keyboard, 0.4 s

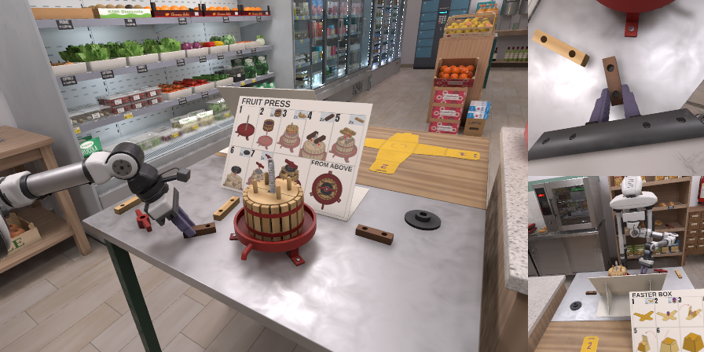R -217 429 623, 43 90 11, 23 1 -97, 22. Camera 449, -3 43 90, 100 7 0

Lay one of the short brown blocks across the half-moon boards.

> d3 r23 s1 q1 x13
